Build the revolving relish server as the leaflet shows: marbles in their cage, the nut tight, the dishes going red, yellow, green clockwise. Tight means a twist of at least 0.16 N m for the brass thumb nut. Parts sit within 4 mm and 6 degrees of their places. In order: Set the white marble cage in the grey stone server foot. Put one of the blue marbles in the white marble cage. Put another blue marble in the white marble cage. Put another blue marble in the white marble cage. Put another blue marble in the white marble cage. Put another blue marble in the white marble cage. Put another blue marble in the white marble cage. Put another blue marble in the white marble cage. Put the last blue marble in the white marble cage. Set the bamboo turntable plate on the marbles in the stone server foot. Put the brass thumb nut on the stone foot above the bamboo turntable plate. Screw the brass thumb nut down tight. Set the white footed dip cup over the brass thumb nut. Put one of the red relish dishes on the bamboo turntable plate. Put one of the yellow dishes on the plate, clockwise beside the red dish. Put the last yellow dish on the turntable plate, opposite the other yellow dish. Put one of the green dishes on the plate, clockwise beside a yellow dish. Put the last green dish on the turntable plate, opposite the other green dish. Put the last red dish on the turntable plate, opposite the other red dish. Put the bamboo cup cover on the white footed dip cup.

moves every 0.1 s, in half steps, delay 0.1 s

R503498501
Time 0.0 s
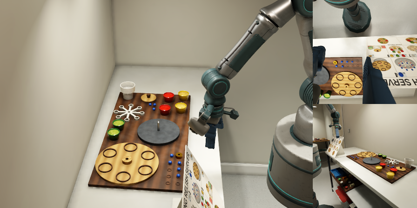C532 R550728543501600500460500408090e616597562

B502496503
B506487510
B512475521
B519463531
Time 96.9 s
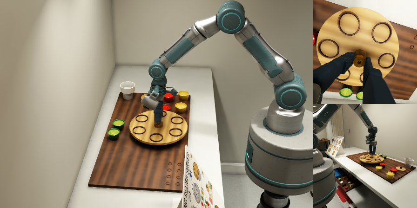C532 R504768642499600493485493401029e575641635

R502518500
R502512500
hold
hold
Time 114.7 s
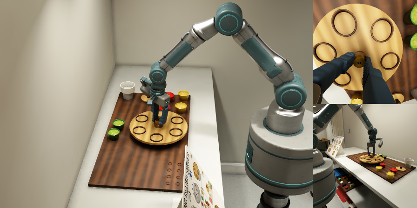C532 R502772649496600504434495575028e573643636

R512498503501588498500
R510498502501560498500
R506498500500528500500
hold
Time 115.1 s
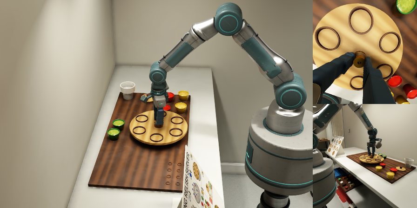C532 R504772650499600505483495598028e573643635

hold
R502498500500500500510
R502498500500500500509
hold
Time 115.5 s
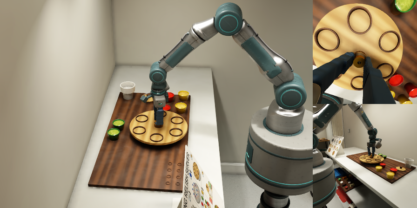C532 R504772650500600505483495598036e573643636

hold
R502498498500496500500
R498498500500472500500
R492498499500444500500
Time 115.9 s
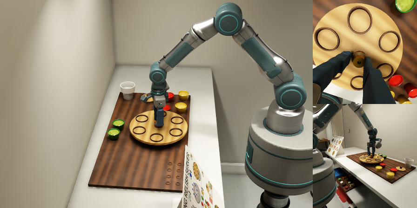C532 R504772650499600505481495598037e573643636

R488496497500416500500
R487496494500398500500
R490496490499390502500
R491498485499388502500
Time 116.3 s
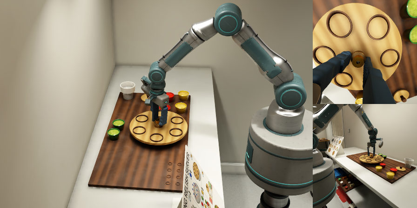C532 R501772649497600503427495569037e573643636

R495498484500386500500
R497498481500386500500
R501496481499386502500
R507496481498386502500
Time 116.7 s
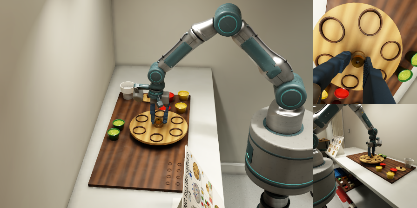C532 R500773646495600499400495495037e572644635

R510496483500386500500
R512498483500386500500
R515498486500388500500
R519498491500388500500
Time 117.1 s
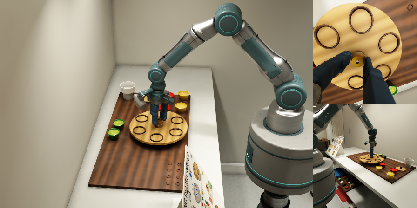C532 R501772642497600495435494424037e573643635

R521498495500386500500
R519498498497386499500
R519498502498386499500
R518498504500388500500
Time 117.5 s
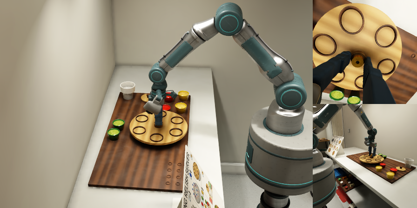C532 R505772641501600493510493401037e573643635

R519498507500388500500
R518496509500386500500
R513498513500386500500
R510498515500386500500
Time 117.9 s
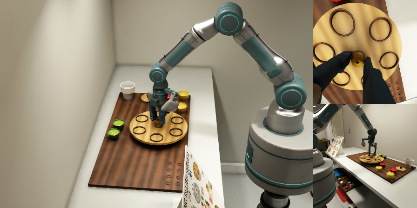C532 R508772643505600495579493439037e573643635

R507498517500388500500
R503498518500388500500
R501498518502388500500
R498498518502386500500
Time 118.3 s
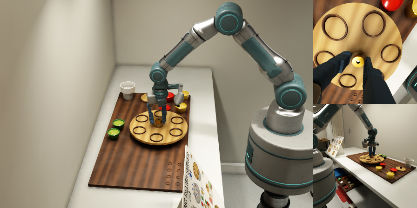C532 R509772647506600499599494514037e573643636

R493496515500386500500
R490496513500390500500
R490498510502406501500
R493498507501426501500
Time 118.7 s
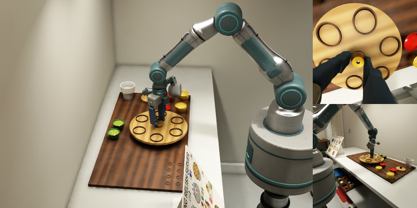C532 R507772650505600504559494580037e573643636

R496498501500456500500
R498498496
R500498496
hold
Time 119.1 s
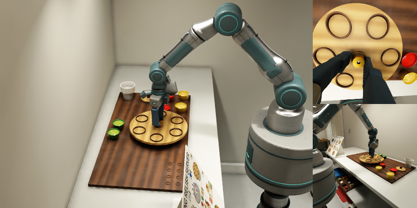C532 R506772650503600505536495593037e573643636

hold
R502498499501500502463
hold
hold
hold
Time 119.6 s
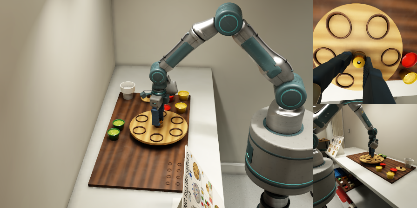C532 R506772650502600505536494593030e573643636

hold
hold
R504496498500516500500
R507496497500542500500
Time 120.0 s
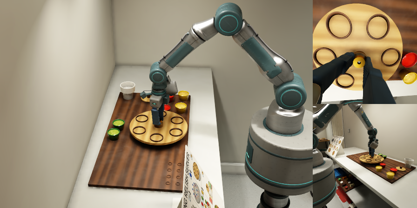C532 R506772650503600505537494593029e573643635

R510496493498570501500
R511496491498594501500
R510496487500608500500
R508496485499612499500
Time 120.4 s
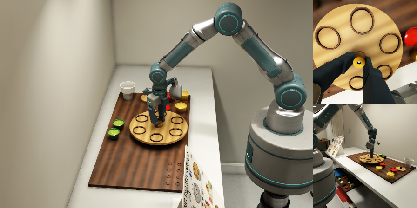C532 R507772648505600503579494561029e573643635

R506496485498612499500
R503496484500612500500
R500496484500614500500
R497496484500614500500
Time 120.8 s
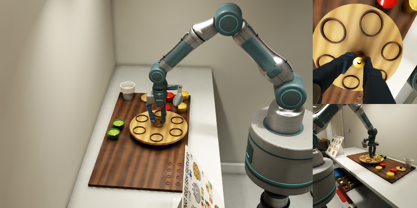C532 R508772646507600499599493485029e573643636

R494496485498614501500
R493496486498612501500
R491496489500612500500
R488496493500612500500
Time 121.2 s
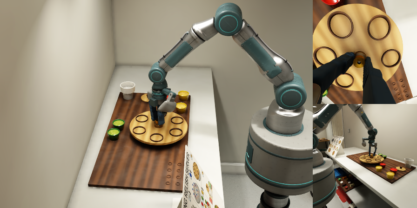C532 R507773643504600494557493418029e573643636

R487496495499614502500
R486496498499614502500
R488496501500614502500
R488496503500614502500
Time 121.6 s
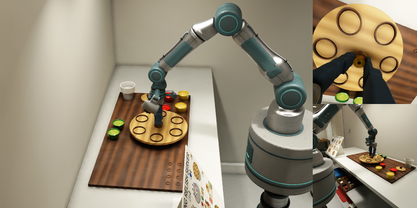C532 R504773642500600493480493402029e573643636

R489496506500612500500
R491496508500612500500
R494496511500614500500
R496496512502614501500
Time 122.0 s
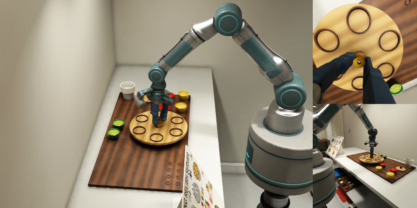C532 R501773644496600496416494447029e573643636

R499496513502614501500
R501496513500612500500
R506496512500614500500
R508496513502614500500
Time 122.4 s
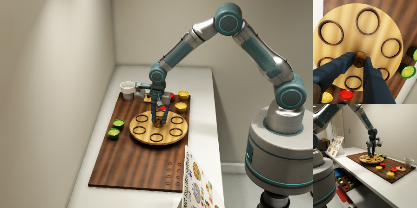C532 R501773647495600500403495524029e573643636

R511496511502614499500
R513496508500612500500
R514496506500604500500
R512496503501588498500
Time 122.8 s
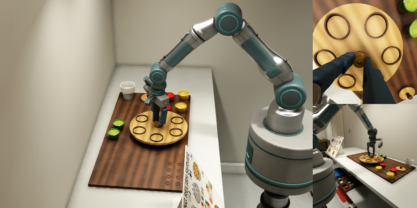C532 R502773649497600504450495586029e573643636

R510496502501560498500
R506496500
R502496498500506500500
hold
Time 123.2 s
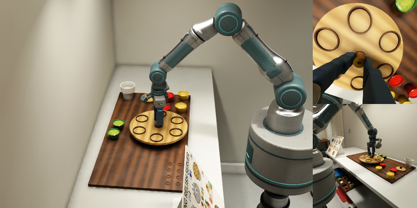C532 R504773650500600505483495598029e573643636

R502496498
hold
R502496498500500500510
R502496498500500500508
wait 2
R502498498500496500500
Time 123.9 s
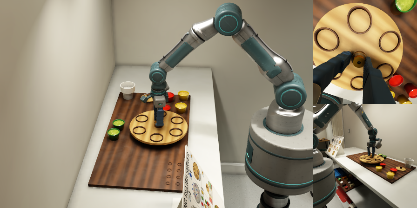C532 R504773650500600505483495598037e573643636

R498498498500474500500
R494498499500444500500
R489498496500414500500
R487498494500396500500
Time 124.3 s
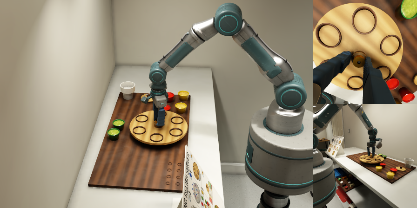C532 R503773650499600505465495593037e573643636

R488496489499388502500
R492496485499386502500
R495496484500384500500
R499498480500384500500
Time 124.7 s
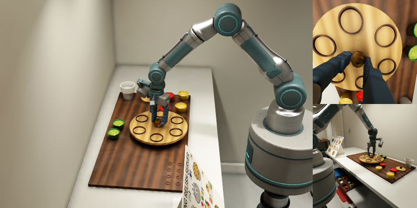C532 R500773648495600502410495543037e573644636

R503498481498384501500
R507496482498384502500
R511496483500384502500
R512498485500384500500
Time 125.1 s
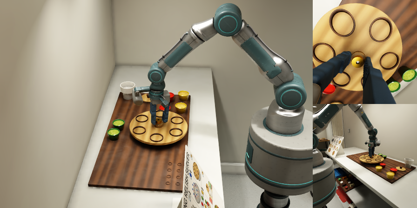C532 R500773644495600497407494462037e573643635

R515498488500386500500
R517498491499386499500
R521496495500384500500
R521498498500384500500
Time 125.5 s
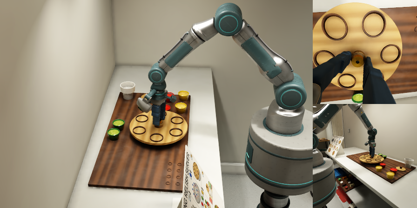C532 R503772642498600494464494407037e573643635

R520498500500386500500
R520498505498386498500
R519498508498384500500
R517498512500384500500
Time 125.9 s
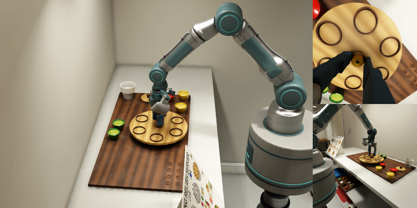C532 R506772642503600494544493410037e573643635

R512498514500384500500
R509496516500388500500
R506498515500404500500
R504498513502426499500
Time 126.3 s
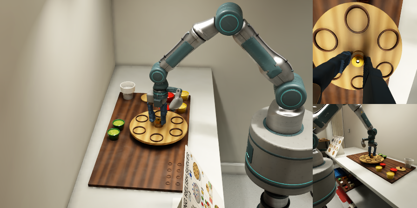C532 R509772644506600497596493471037e573643636

R501498506502456500500
R496496502
hold
hold
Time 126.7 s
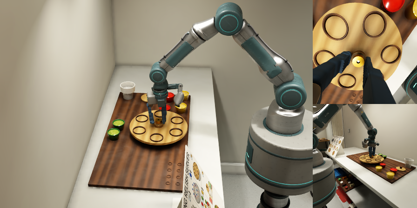C532 R509772646507600500600494507037e573643636

hold
R502498498500500500463
hold
hold
hold
